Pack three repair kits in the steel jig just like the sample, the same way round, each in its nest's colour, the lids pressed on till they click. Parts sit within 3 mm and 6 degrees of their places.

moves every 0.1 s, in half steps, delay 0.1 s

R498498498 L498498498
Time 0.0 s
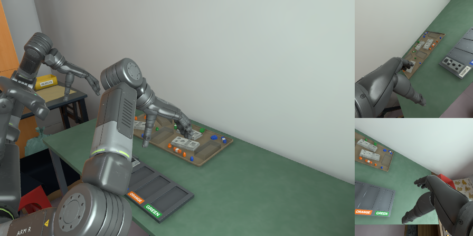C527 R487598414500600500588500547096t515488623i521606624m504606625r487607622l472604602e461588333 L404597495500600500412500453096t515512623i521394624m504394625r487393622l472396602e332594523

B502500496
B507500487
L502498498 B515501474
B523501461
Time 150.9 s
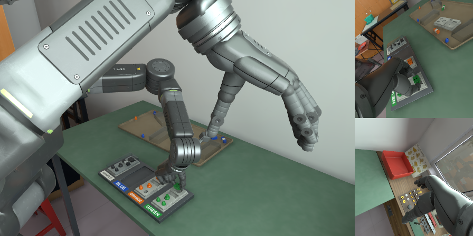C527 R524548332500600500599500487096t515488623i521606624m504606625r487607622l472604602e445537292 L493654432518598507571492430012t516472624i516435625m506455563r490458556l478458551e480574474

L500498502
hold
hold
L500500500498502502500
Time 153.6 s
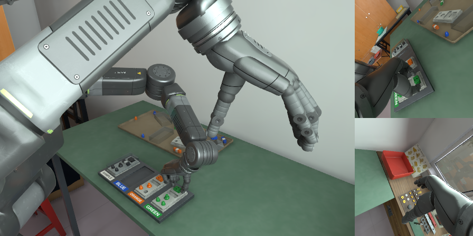C527 R524548332500600500599500487096t515488623i521606624m504606625r487607622l472604602e445537292 L494657432496600502570504429019t515476624i515429625m506455564r490458557l478459551e480578473

Lm500501507r500500505
Lm500500506r500500503l501501506
Lm500499503r500500502l500500503
Lm500500502r500500502l500500503
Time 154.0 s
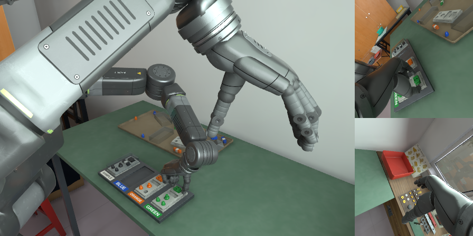C527 R524548332500600500599500487096t515488623i521606624m504606625r487607622l472604602e445537292 L494657432496600502570504429022t515479625i515427625m506457573r490459562l478460557e480578473

Li500501500m500500501r500500502
Lr500500502
Lr500500502
Ll501501501
hold
L498490500t500505500i500495500
L498476500t500508500i500492500
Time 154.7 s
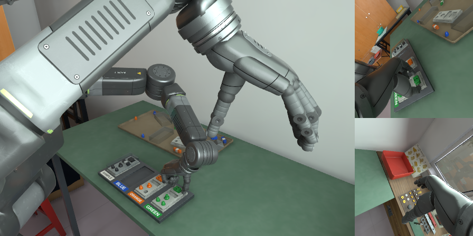C527 R524548332500600500599500487096t515488623i521606624m504606625r487607622l472604602e445537292 L494657432496600502570504429022t515479625i515427625m506457574r490460566l479461559e480578473

L499460508500490500500
L498448521500474500500i500496500e493470532
L498452535500454500500e486474547
L498472545500438500500e478488561
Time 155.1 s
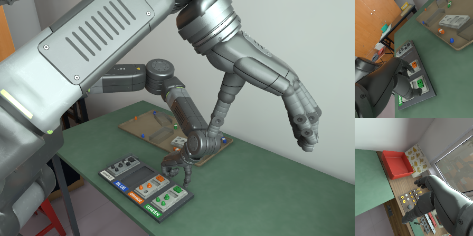C527 R524548332500600500599500487096t515488623i521606624m504606625r487607622l472604602e445537292 L494649435496600502578504437033t515486625i515420626m506457574r490460566l479461559e480575476

L499490551500430500500e471502566
L499498553500428500500e467506569
L499498553500426500500e461502570
L497498553500426500500e457502570
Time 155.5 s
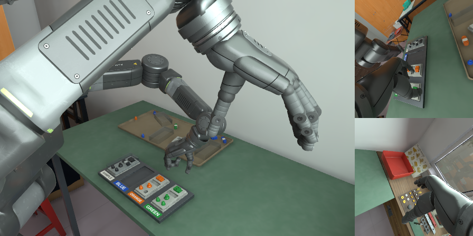C527 R524548333500600500599500487096t515488623i521606624m504606625r487607622l472604602e445537292 L494646445496600500598504481034t515487625i515419626m506457574r490460566l479461559e474574489

L497496553500426500500e453500569
L495500554500426500500e449502568
L497498551500428500500e443500567
L497498551502428498500e438498566
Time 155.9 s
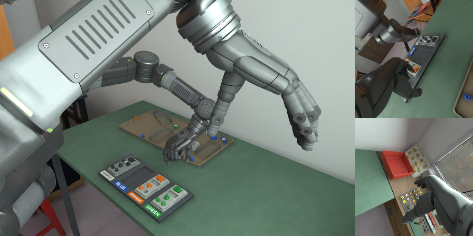C527 R524548333500600500599500487096t515488623i521606624m504606625r487607622l472604602e445537292 L493647456496600498594504532034t515487625i515419626m506457574r490460566l479461559e465574503

L497498551502428498500e436498562
L497498551500428500500e431496559
L497498553500426500500e428496555
L497498551500428500500e429494549
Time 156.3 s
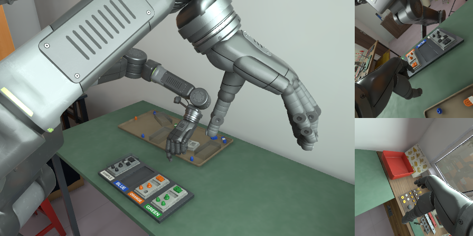C527 R524548333500600500599500487096t515488623i521606624m504606625r487607622l472604602e445537292 L493647466498600497567503574034t515487625i515419626m506457574r490460566l479461559e452573516

L499496551500426500500
L498496549500426500500
L497498551500426500500
L497498551500428500500
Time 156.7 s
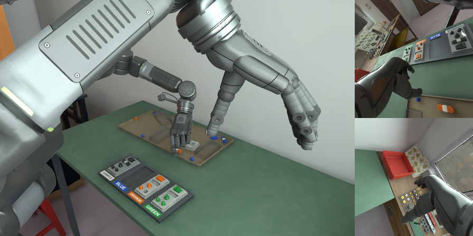C527 R524548333500600500599500487096t515488623i521606624m504606625r487607622l472604602e445537292 L493647477499600497521503598034t515487625i515419626m506457574r490460566l479461559e437572525

L496496549502428498500
L496496549502428498500
L496498549500428500500
L497498551500428500500
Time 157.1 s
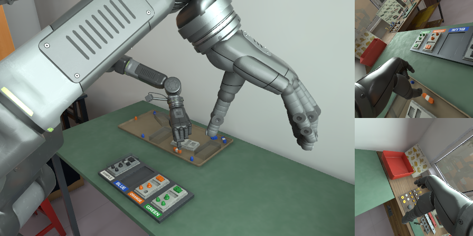C527 R524548333500600500599500487096t515488623i521606624m504606625r487607622l472604602e445537292 L493647487501600497471503596034t515487625i515419626m506457574r490460566l479461559e421571531

L498502547500432500500
L497508541500440500500
L497520529500454500500
L499532516502474500500
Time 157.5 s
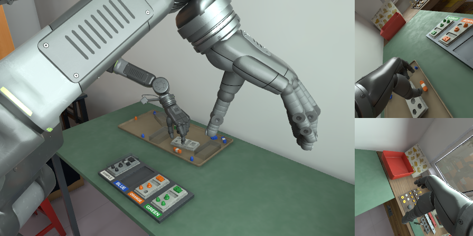C527 R524548333500600500599500487096t515488623i521606624m504606625r487607622l472604602e445537292 L493648497502600498432503573034t515487625i515419626m506457574r490460566l479461559e410569533

L499534506502490500500
L500524500
L498512498
hold
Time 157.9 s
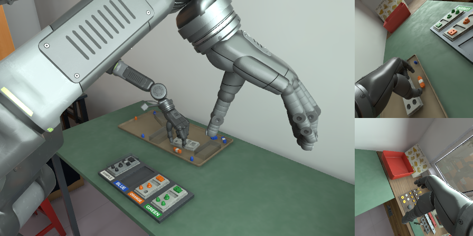C527 R524548333500600500599500487096t515488623i521606624m504606625r487607622l472604602e445537292 L493654498502600498426502567034t515487625i515419626m506457574r490460566l479461559e410569533

hold
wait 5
L499496496
hold
hold
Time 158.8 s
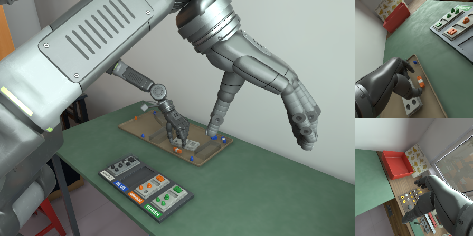C527 R524548333500600500599500487096t515488623i521606624m504606625r487607622l472604602e445537292 L493654498502600499426502568034t515487625i515419626m506457574r490460566l479461559e410569533

hold
L500512498500498500500
L499524496
L499530496
L500524498
